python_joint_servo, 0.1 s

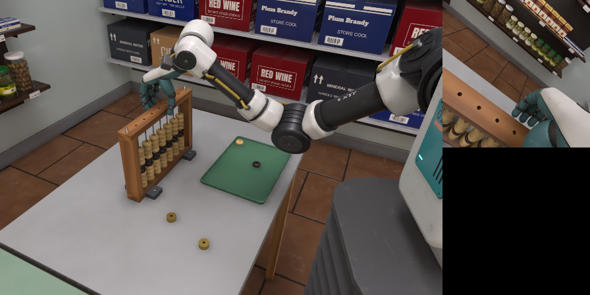R joints 35 27 96 16 -94 18, 556 -414 215, 0 1 -100, 95 -32 0, 51, tips 15 14 124, 22 80 125, 4 80 126, -13 80 121, -28 82 110. Torso joints 370. Base. Camera 340 381 650, 4 -82 -57, -100 -8 4
arm.servo_j([0.606, 0.476, 1.680, 0.285, -1.641, 0.306])
arm.gripper.move(0.051)
arm.move_thumb(0.015, 0.014, 0.124)
arm.move_index(0.022, 0.080, 0.125)
arm.move_middle(0.004, 0.080, 0.126)
arm.move_ring(-0.013, 0.080, 0.121)
arm.move_little(-0.028, 0.082, 0.110)
torso.move(0.370)
base.move(0.000, 0.000, 0.000)

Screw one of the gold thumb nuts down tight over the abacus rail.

arm.servo_j([0.643, 0.480, 1.689, 0.290, -1.685, 0.302])
arm.move_thumb(0.015, 0.013, 0.124)
arm.move_ring(-0.013, 0.081, 0.121)
